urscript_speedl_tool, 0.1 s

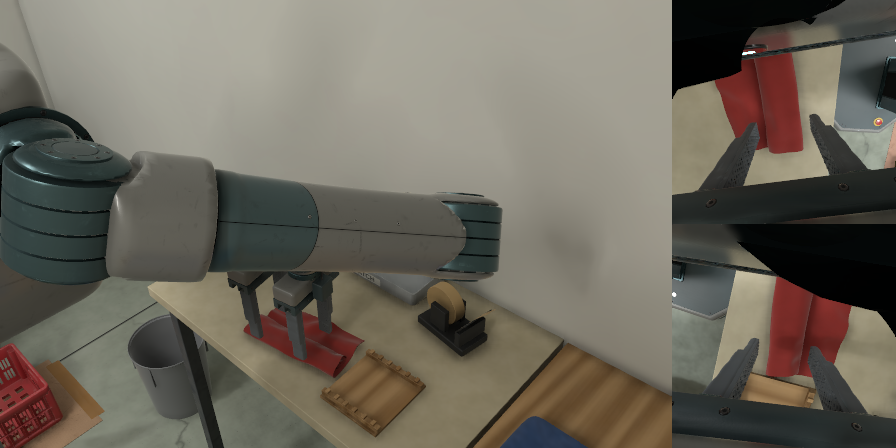R -95 861 843, 0 100 0, 57 1 82, 68. L -180 861 903, 0 100 0, -57 0 -82, 70. Base. Camera 916, -4 58 81, 100 6 0

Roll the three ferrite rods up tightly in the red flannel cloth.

speedl(in_tool([0.001, -0.010, 0.050, 0.00, 0.00, 0.00]), a=5) # right
rq_move(183) # right
speedl(in_tool([0.001, 0.018, 0.048, 0.00, 0.00, 0.00]), a=5) # left
rq_move(188) # left
set_base([0.000, 0.000, 0.00])
